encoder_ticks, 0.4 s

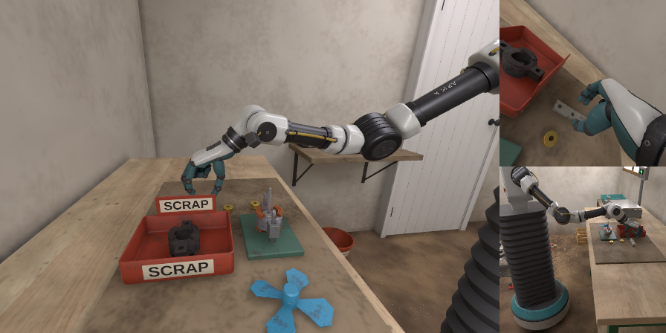R joints 33 36 64 24 -55 7, 578 -575 63, 13 -8 -99, 92 -36 15, 39, tips 15 19 125, 23 73 126, 6 73 126, -10 40 66, -21 39 60. Torso joints 423. Base. Camera 759 -69 307, -51 -80 -31, -85 53 2
2421,2461,2773,2316,1421,2125,39,15,19,125,23,73,126,6,73,126,-10,40,66,-21,39,60,423,0,0,2048

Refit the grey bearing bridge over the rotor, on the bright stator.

2539,2433,2595,2326,1380,2039,37,15,21,124,24,73,126,6,72,125,-10,40,66,-21,39,60,423,0,0,2048
